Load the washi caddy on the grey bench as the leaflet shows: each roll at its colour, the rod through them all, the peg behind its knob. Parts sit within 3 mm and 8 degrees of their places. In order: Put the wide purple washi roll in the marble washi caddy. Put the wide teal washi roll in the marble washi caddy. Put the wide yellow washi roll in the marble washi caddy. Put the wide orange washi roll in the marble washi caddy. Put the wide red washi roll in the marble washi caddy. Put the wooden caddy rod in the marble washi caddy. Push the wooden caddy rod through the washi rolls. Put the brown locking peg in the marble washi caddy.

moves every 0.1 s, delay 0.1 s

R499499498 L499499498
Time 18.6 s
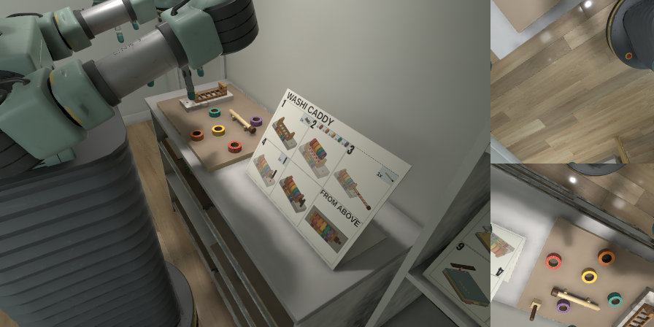C540 R459586435500600500457500590142t500418647i571541647m429541647e491531373 L396574513500600500544500410142t500582647i571459647m429459647e446539472

R499502498 L499501498
R499509498e501511500 L499508498e501512499
R500518499e501520500 L500518499e501522499
R500527499e501529500 L500527499e501531499
R500529499e500531500 L500529499e501533499
R499526499e500529499 L500525499e501529498
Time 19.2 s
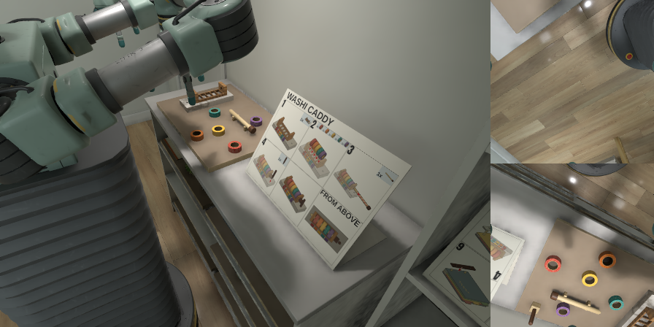C540 R459592435500600500457500590142t500418647i571541647m429541647e491538373 L396581513500600500544500410142t500582647i571459647m429459647e446547472

R499518498e500521499 L499517498
hold
hold
hold
hold
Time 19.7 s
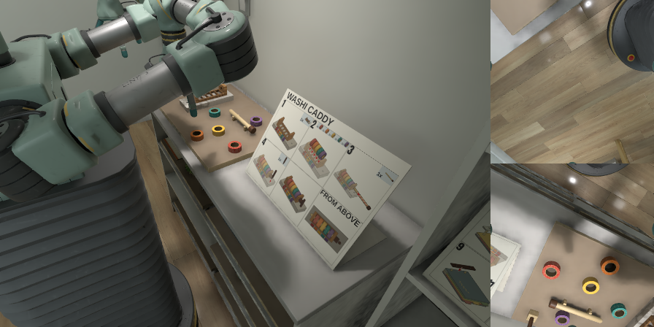C540 R459597435500600500457500590142t500418647i571541647m429541647e491543373 L396586513500600500544500410142t500582647i571459647m429459647e446551472

hold
B500501501
B500504508
B501509521
B501516536
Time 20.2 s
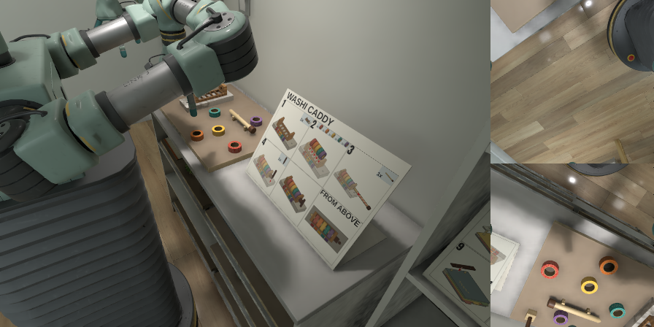C540 R458598438500600500454500589142t500418647i571541647m429541647e491543377 L392586514500600500546500411142t500582647i571459647m429459647e443551475

B502523549
B502528560
B501532569
B501534575
B501536577
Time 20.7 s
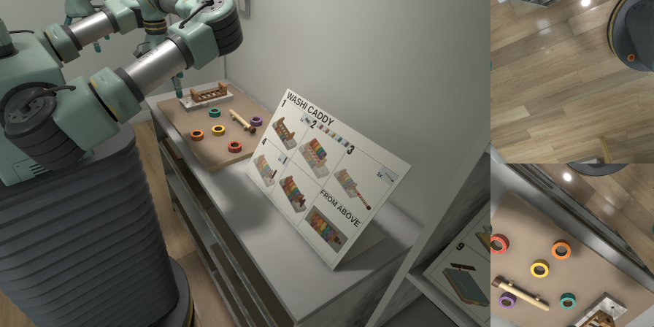C540 R437598468500600500436500577142t500418647i571541647m429541647e482543415 L356587528500600500564500423142t500582647i571459647m429459647e415551500

B501536577
B501534575
B501531570
B501528561
B501523549
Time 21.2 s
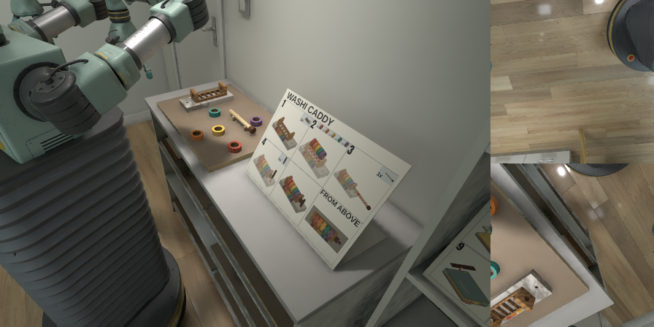C540 R404598494500600500418500558142t500418647i571541647m429541647e463543455 L311587532500600500582500442142t500582647i571459647m429459647e375551520

B501517536
B501510522
hold
hold
hold
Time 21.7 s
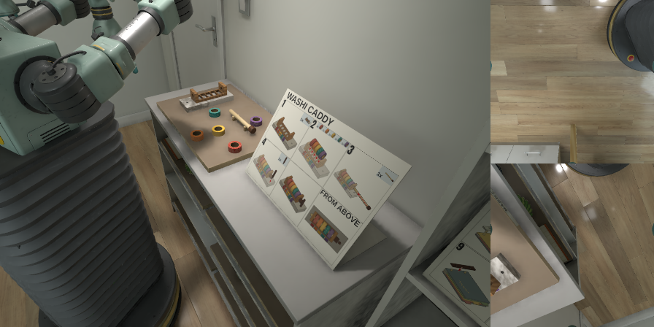C540 R395598500500600500414500552142t500418647i571541647m429541647e456543465 L299586531500600500586500448142t500582647i571459647m429459647e364551523

hold
L497500500
hold
hold
hold
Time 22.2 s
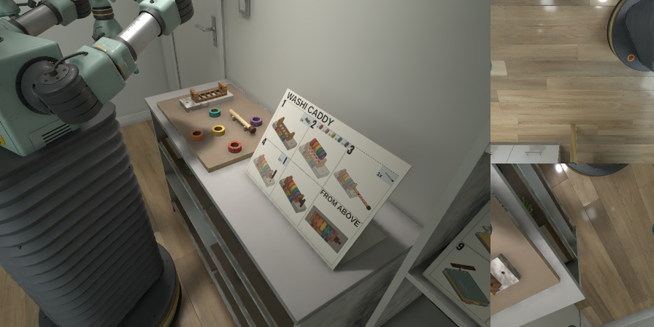C540 R394598500500600500414500552142t500418647i571541647m429541647e455543465 L299587531500600500586500448142t500582647i571459647m429459647e364551524

hold
R512503499500497499500t500506500i495497500m505497500
R523508500500494498500t500512500i490494500m510494500
R541515502500490496500t500511500i490494500m510494500
R554520503500487495500t500509499i491495499m509495499
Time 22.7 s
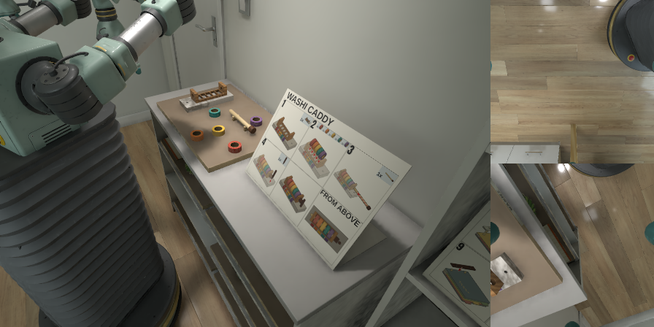C540 R400600500502600500412502548127t500429647i562536647m438536647e459544463 L299586531500600500586500448142t500582647i571459647m429459647e364551524

R563523503500484494500t500506500i491495500m509495500
R567525503501483494500t500505500i490495500m510495500
R568525503501482493500t500506500i490494500m510494500
R568525503501482493500t500507500i490494500m510494500
R568525503500482493500t500508500i490494500m510494500
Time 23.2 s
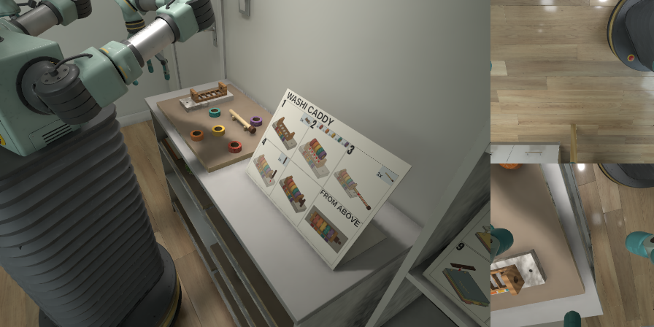C540 R425610501510600501404509527099t500438647i548528647m452528647e472546453 L299586531500600500586500448142t500582647i571459647m429459647e364551524

R568525503500482493500t500508500i490494500m510494500
R568525503500482493500t500508500i496498500m504498500
R568525503501482492500t500508500i496498500m504498500
R568525503501481492500t500509500
R568525503501481492500t500499500
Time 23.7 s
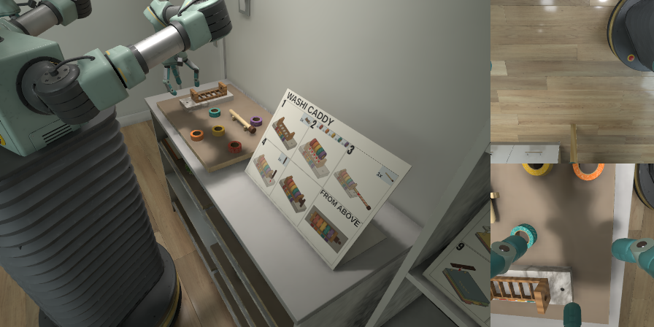C540 R452620502518598505402518503078t500451647i539523647m461523647e482550443 L299586531500600500586500448142t500582647i571459647m429459647e364551524

R568526503500481493500t500506499i489493498m511493498
R568526503500482493500t500504500i499499500m501499500
R568526503500482493500t500509499i492495498m508495498
R568525503501482492500t500502500i505503500m495503500
R568525503501482492500i504502500m496502500
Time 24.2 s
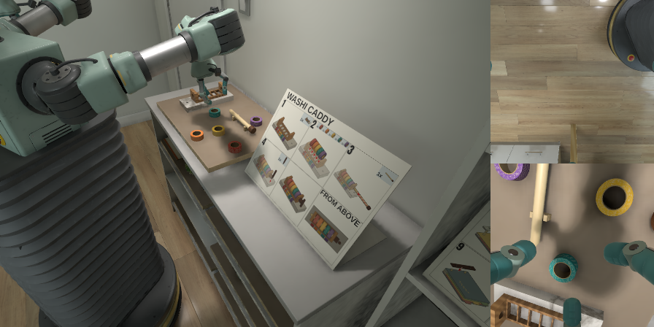C540 R479630503525596510406527479063t500458646i533519646m467519646e489556434 L299586531500600500586500448142t500582647i571459647m429459647e364551524

R568525503501482493500 L499499499
R568525503501482493500
R566524503501483493500
R558521503501485494500
R547517502500488495500
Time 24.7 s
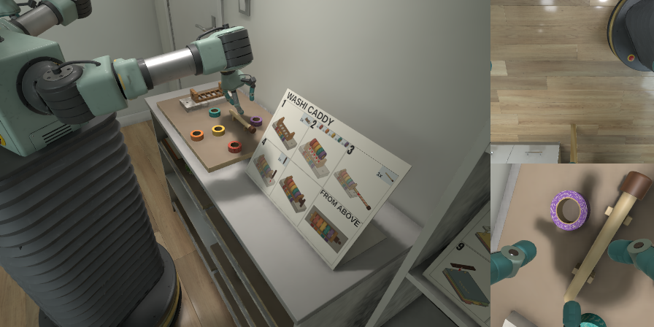C540 R505640504530594517416534458071t500457646i538521646m462521646e493563427 L299586531500600500586500448142t500582647i571459647m429459647e364551524

R531510501500492496500
hold
hold
hold
R499499499
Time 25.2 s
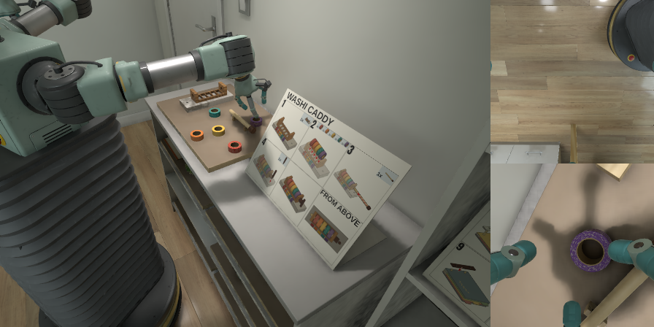C540 R513643505532593519420537452071t500457646i538521646m462521646e494566426 L299586531500600500586500448142t500582647i571459647m429459647e364551524

hold
hold
hold
R498498499
R497497499
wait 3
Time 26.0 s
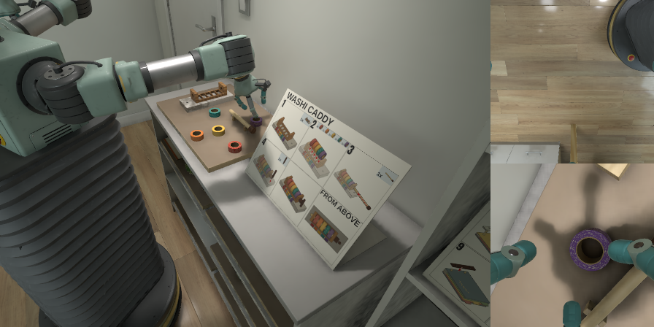C540 R512643505532593519420537452071t500457646i538521646m462521646e494566426 L299586531500600500586500448142t500582647i571459647m429459647e364551524

hold
R503504497501500500500
R507509495
R510515494
R510517496
R509518499
R507518501
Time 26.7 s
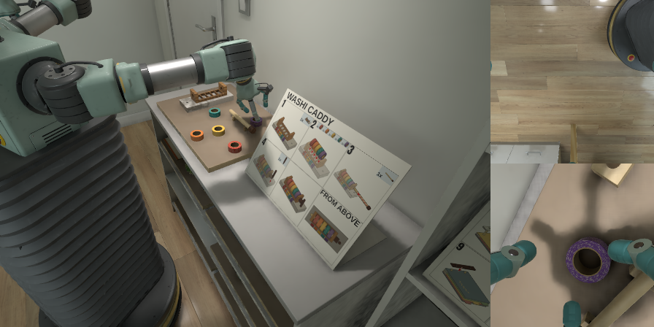C540 R515648503532593519420537452071t500457646i538521646m462521646e494569425 L299586531500600500586500448142t500582647i571459647m429459647e364551524

R506516502
R504514502
R503509501
hold
hold
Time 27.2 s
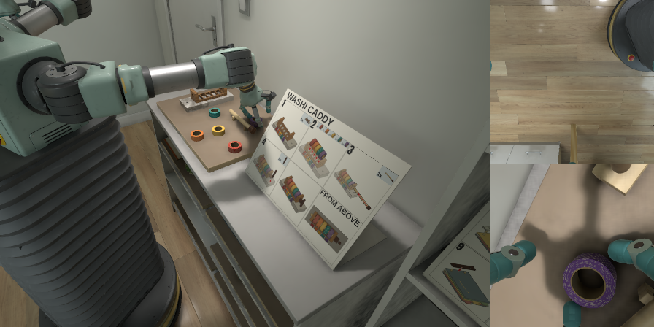C540 R518654504532593519420537452071t500457646i538521646m462521646e494573427 L299586531500600500586500448142t500582647i571459647m429459647e364551524

Rt500504500i497498500m503498500
Rt500507500i494497500m506497500
Rt500503500i495498500m505498500
Rt500502500i498499500m502499500
Rt500504500i496498500m504498500
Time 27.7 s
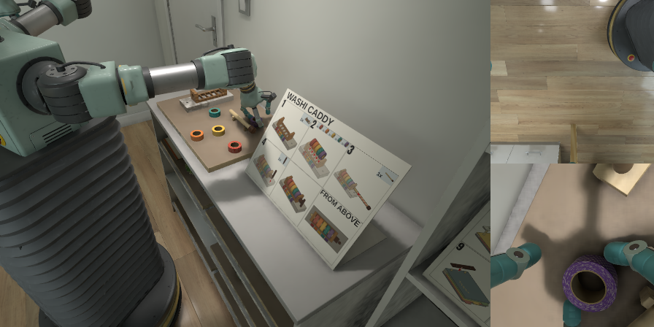C540 R518654504532593519420537452061t500461646i533519646m467519646e494573427 L299586531500600500586500448142t500582647i571459647m429459647e364551524

hold
Rt500505500m504498500
Rt500501500m502499500
Rt500503499i494497499m506497499
Rt500506498i490494497m510494497
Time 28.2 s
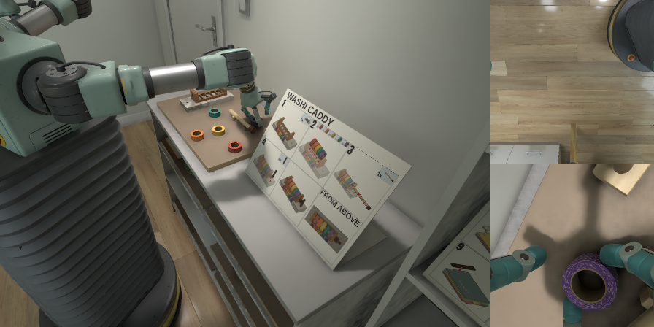C540 R518654504532593519420537452054t500466646i531517646m470517646e494573427 L299586531500600500586500448142t500582647i571459647m429459647e364551524

Rt500507498i489494497m510494497
Rt500507499i488494497m512494497
R499497499t500496502i499502501m501502501
R499489499i499504501m501504501e498493504 Le502503500
R498478500m502504501
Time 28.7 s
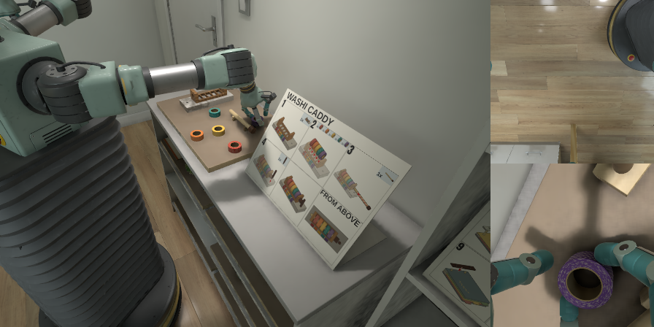C540 R518654504532593519420537452050t500469646i531515647m470516647e494573427 L299586531500600500586500448142t500582647i571459647m429459647e364551524

R495462501501500498500i497503500m503503500
R490449503503500496500i497502500
R479445507503500495500
R466449513504501494500i496500499m504499499
R453462519504500494500
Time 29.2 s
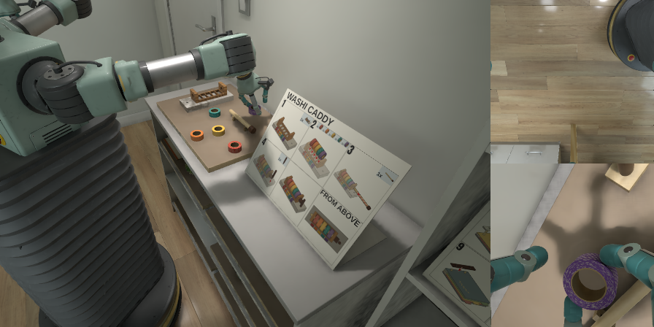C540 R513637506536591522422542454053t500467647i530518647m470519647e494562426 L299586531500600500586500448142t500582647i571459647m429459647e364551524

R443476524504500494500
R437487526504500494500i495499499m505498499
R433494528504500494500i495498499
R432497528504500494500e469494547
R432498528503500495500m505498498
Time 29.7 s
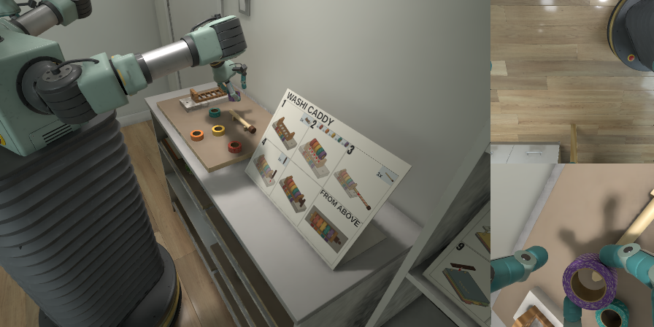C540 R491631518544586526426551456053t500467647i530518647m470518647e487557438 L299586531500600500586500448142t500582647i571459647m429459647e364551524

R433499528503500495500i494498498m506498498
R433499527503500495500m506498498
R433499528504500494500
R433499528504500494500i493499499
R433500528504500495500
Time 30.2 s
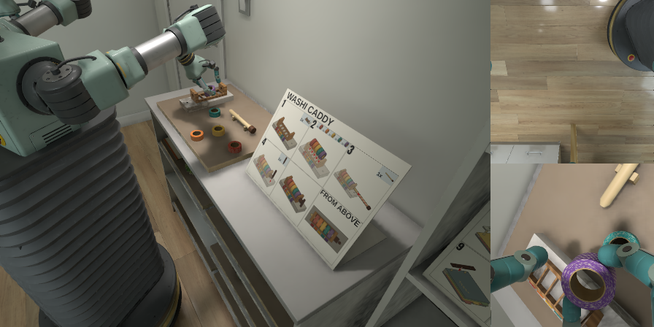C540 R466631530550581530430558459052t500467647i530517647m470516647e471556457 L299586531500600500586500448142t500582647i571459647m429459647e364551524

R435502526504500495500m507499499
R446504521503500496500
R459506516503500496500i492499498
R476505509
Rm508499498
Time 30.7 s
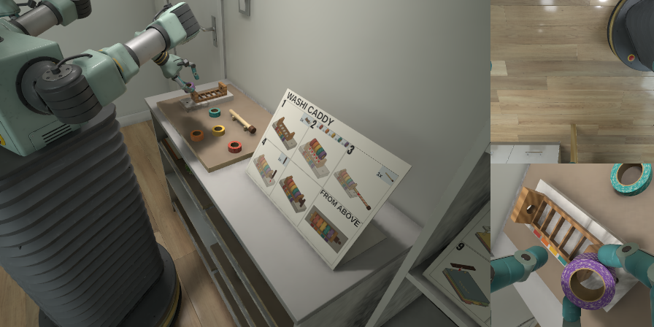C540 R446633539555577533434564461051t500467647i530517647m470517647e455558470 L299587531500600500586500448142t500582647i571459647m429459647e364551524

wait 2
Ri492499498
hold
Ri491499498m509499498
hold
R501498498
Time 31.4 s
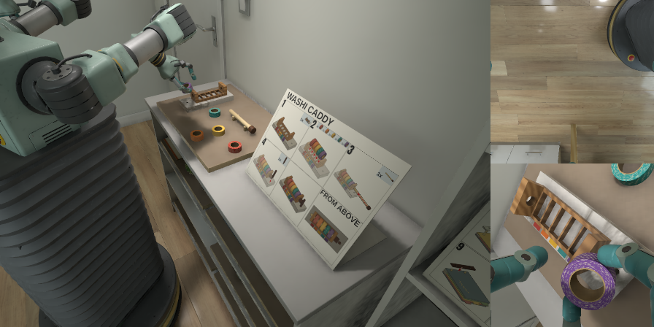C540 R445633540555577533434564461051t500467647i530517647m470517647e454559471 L299587531500600500586500448142t500582647i571459647m429459647e364551524

R502498498
hold
Ri490499498m510498498
hold
Ri490499497m510498497
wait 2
R502503499m510499497
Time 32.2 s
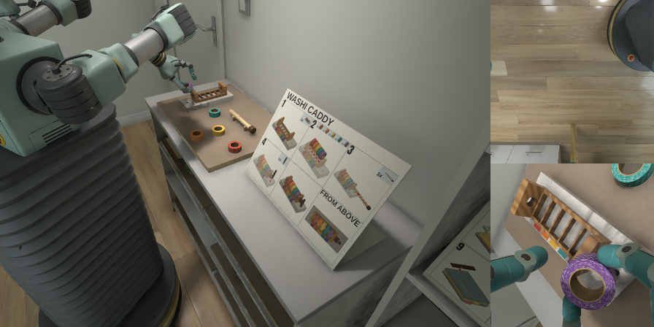C540 R446633540555577533434564461051t500467647i530517646m471516646e454559470 L299586531500600500586500448142t500582647i571459647m429459647e364551524

R504507501500501500500i489499498
R505512501m511499498
R503514501
R502515500500501500500
R501514499
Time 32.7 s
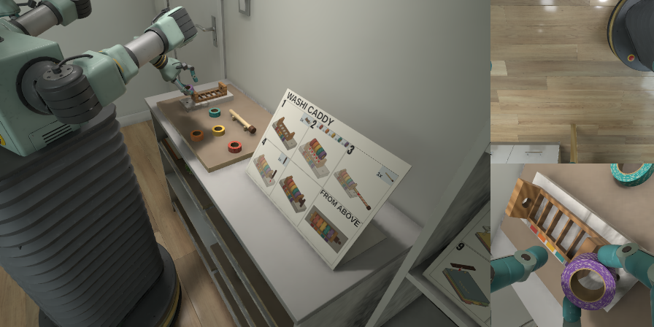C540 R447637540555577532434564462051t500467647i530517647m471517647e454562471 L299586531500600500586500448142t500582647i571459647m429459647e364551524

R503513500i488498497
R505511501
R506508502m512498497
R506505502
R501499499
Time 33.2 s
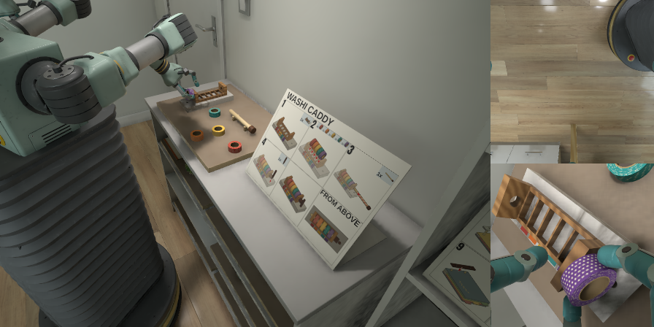C540 R448642541556577532433564462051t500467647i529517647m471517647e454566472 L299586531500600500586500448142t500582647i571459647m429459647e364551524

R495491495
R493476494i488498497
R495463495
R501456499
R509458504m513497497
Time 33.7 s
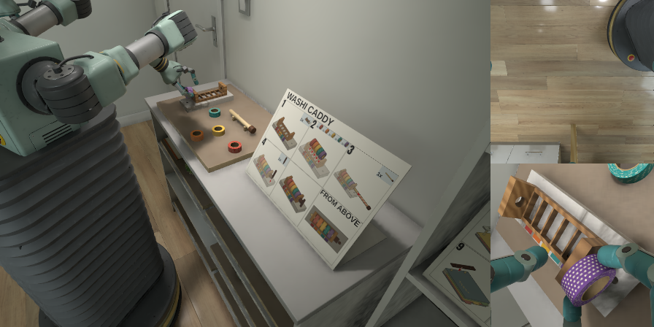C540 R447635540556577532433564462051t500467647i529517647m471517647e454560471 L299587531500600500586500448142t500582647i571459647m429459647e364551524

R523469512
R533482519
R533496519i487498497
R526509514
R514519507m513498496
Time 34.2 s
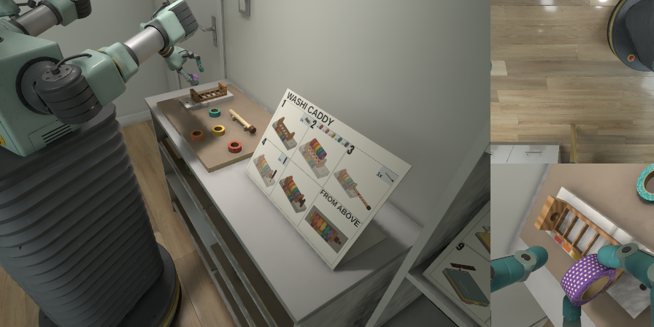C540 R456627546555577532433564462051t500467647i529517647m471516647e456558469 L299586531500600500586500448142t500582647i571459647m429459647e364551524

R505526501
R500529498
R498527497m513498496
R499519497
hold
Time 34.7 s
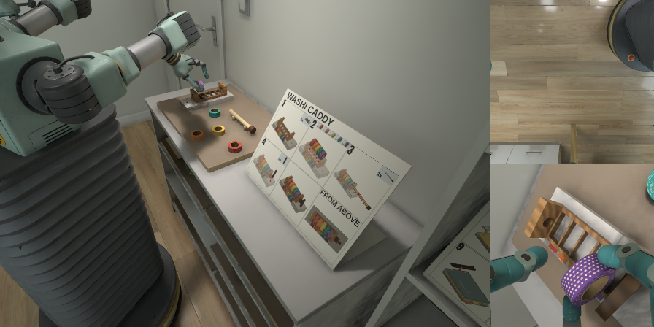C540 R458637547556577532433564462051t500467647i529517647m471516647e456565470 L299586531500600500586500448142t500582647i571459647m429459647e364551524

R500503498i486498496
hold
Rm514498496
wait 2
R499500498i486497496
R498501498
R497502497
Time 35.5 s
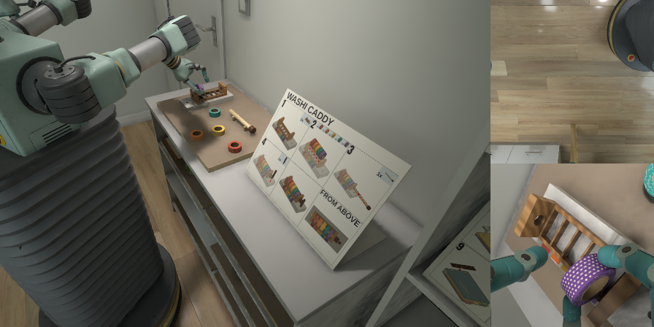C540 R458639546556577532433564462051t500467647i529517647m471516646e456566470 L299586531500600500586500448142t500582647i571459647m429459647e364551524

R497502497i485498496
R498503498501499499500
R500504499
R502504500
R503504500501500499500
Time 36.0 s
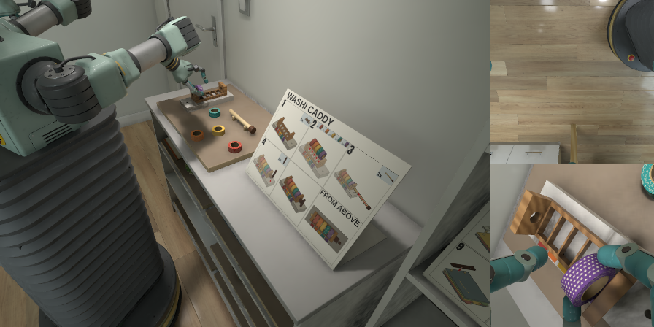C540 R457641546556576533434565462051t500467647i529517647m471516646e456567471 L299586531500600500586500448142t500582647i571459647m429459647e364551524

R501503498502500497500
R498503497503500494500
R497502497503500495500m515498497
hold
Ri484498496
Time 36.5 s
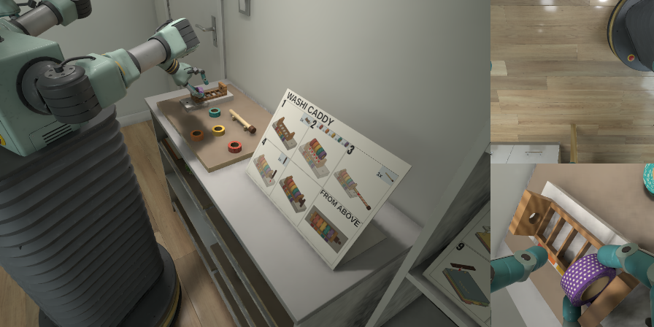C540 R457642546560572535437569464051t500467647i529517647m471517647e455568471 L299586531500600500586500448142t500582647i571459647m429459647e364551524

R500499498501500499500m515498496
hold
hold
hold
R500499498501500498500
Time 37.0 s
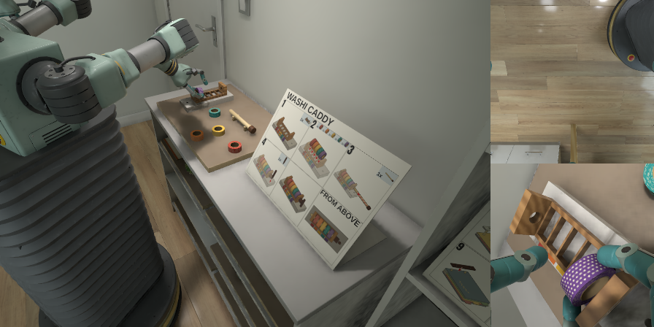C540 R457642546560571535438570464051t500467647i529516647m471517647e454568472 L299586531500600500586500448142t500582647i571459647m429459647e364551524

R499500497503500496500m515498495
R498501497504500494500i484498495
R498502497504500494500t500496500i487500496m512500496e490501505
Rt500489500i495504497m505505497
R499500498i497505498m504505497
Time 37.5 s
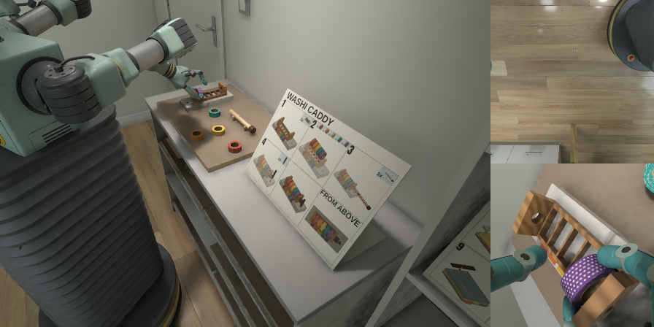C540 R456643546565566538443575467055t500463647i529518646m470518646e452568473 L299586531500600500586500448142t500582647i571459647m429459647e364551524

R500499498501500499500i498505498m502505498
Ri499503499m501504499
Ri501503500m500503500
Ri502503500m499503500
Ri503502500m498502500
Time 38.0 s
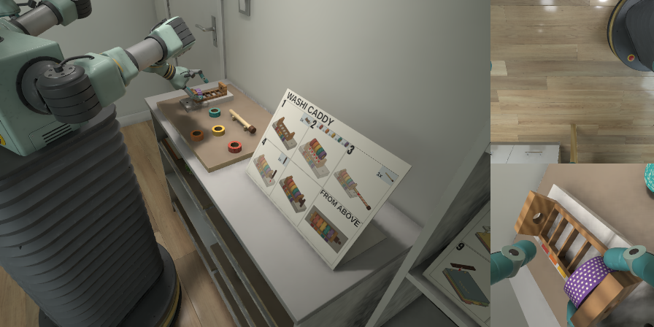C540 R456643546565565538443576467065t500457647i531523645m469523645e452568473 L299586531500600500586500448142t500582647i571459647m429459647e364551524

Ri505501501m497502500
Ri506499501m495499501
R500497498i505498501m495498501
R500489498m496498501
R501478498499500501500
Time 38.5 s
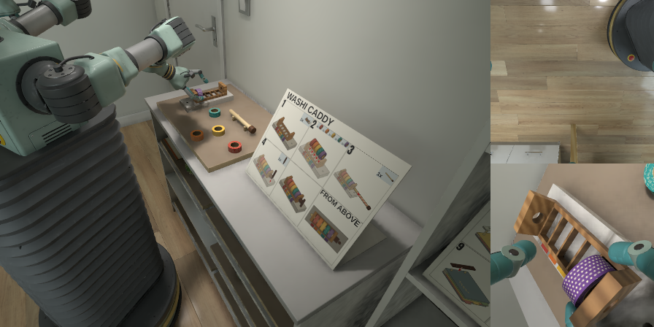C540 R456643546565565538443576467071t500457647i537522646m463522646e452567473 L299587531500600500586500448142t500582647i571459647m429459647e364551524

R502461497497500504500
R505447494495501507500
R510441486494500510500
R515444477493500512500
R521457468493500512500
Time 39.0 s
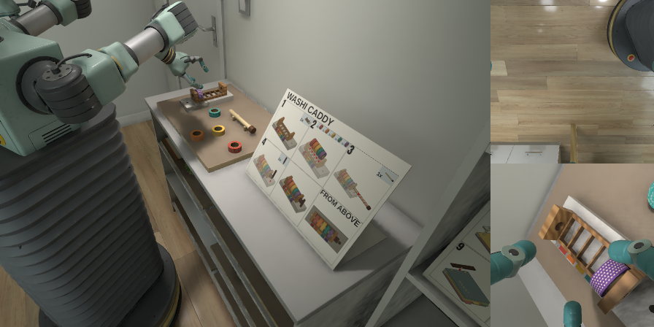C540 R458625543559573534437568463071t500457647i538522646m462522646e458554467 L299587531500600500586500448142t500582647i571459647m429459647e364551524

R525471463493500511500
R527487460494501510500
R528499460494501510500
R526515461494501511500
R525530464493500512500
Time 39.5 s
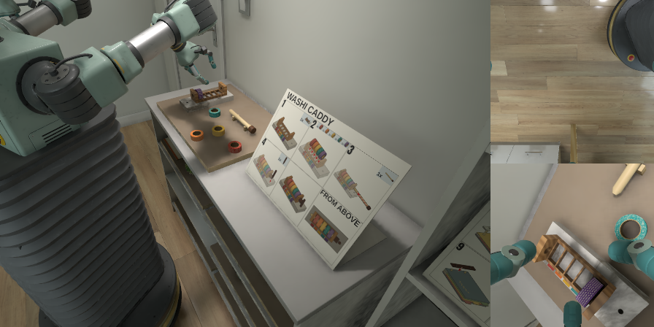C540 R467620528548583528428555459071t500456647i538522646m462522646e473549453 L299586531500600500586500448142t500582647i571459647m429459647e364551524

R519546472492500512500
R513555481492500512500
R507554490493500510500
R503545495495500508500
R501529497
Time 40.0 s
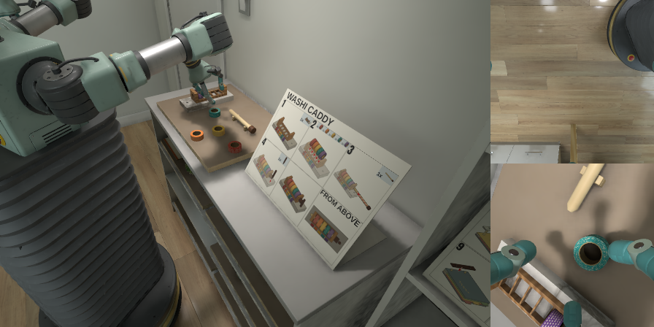C540 R472640520535592520420540455071t500456647i538522646m462522646e480562449 L299586531500600500586500448142t500582647i571459647m429459647e364551524

hold
hold
hold
hold
hold
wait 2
